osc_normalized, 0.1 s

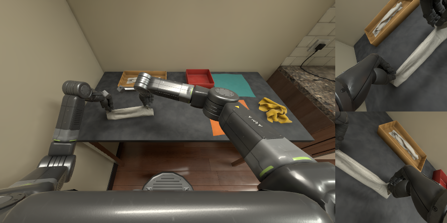R 505 137 82, -18 0 -98, 96 21 -18, 0, tips 16 47 121, 17 59 126, 4 53 124, -12 50 121, -28 52 109. L 478 341 74, -18 0 -98, -98 12 18, 0, tips 15 -41 125, 22 -52 126, 2 -47 125, -13 -47 121, -27 -48 109. Base. Head 0 53. Camera 68 3 593, 60 0 -80, 0 -100 0

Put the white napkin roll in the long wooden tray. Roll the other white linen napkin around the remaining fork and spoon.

[0.054, 0.004, -0.034, 0.005, 0.024, 0.012, 1.00, 0.000, 0.000, 0.000, 0.000, 0.000, 0.000, 0.000, 0.000, 0.000, 0.000, 0.000, 0.000, 0.000, 0.000, 0.000, 0.043, 0.001, -0.026, -0.003, 0.022, 0.012, 1.00, 0.000, 0.000, 0.000, 0.000, 0.000, 0.000, 0.000, 0.000, 0.000, 0.000, 0.000, 0.000, 0.000, 0.000, 0.000, 0.000, 0.000, 0.000, 0.000, 0.000]
